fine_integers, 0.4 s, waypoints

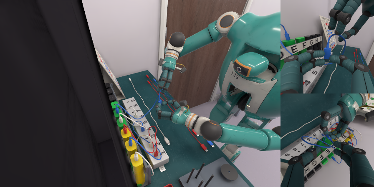R 499 -160 223, 59 36 -72, 27 76 59, 32, tips 0 -25 146, 12 24 147, -12 24 147. L 523 -127 166, 31 -95 -7, -95 -31 -2, 9, tips 0 14 130, 12 -14 129, -12 -12 131. Base. Camera 808 253 633, -34 -68 -65, -88 47 -4
49916,-15968,22260,6101,24374,7117,3193,0,-2477,14558,1152,2406,14658,-1151,2446,14690,52279,-12686,16606,14910,-11065,14131,933,0,1364,12956,1151,-1391,12948,-1152,-1166,13055,0,0,0

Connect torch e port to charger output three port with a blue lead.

50471,-15089,20304,4265,24353,5707,3215,0,-2486,14556,1152,2359,14656,-1151,2461,14689,52895,-14091,16526,14312,-10253,14488,0,0,554,12517,1152,-714,12579,-1152,-425,12649,-18,-14,1
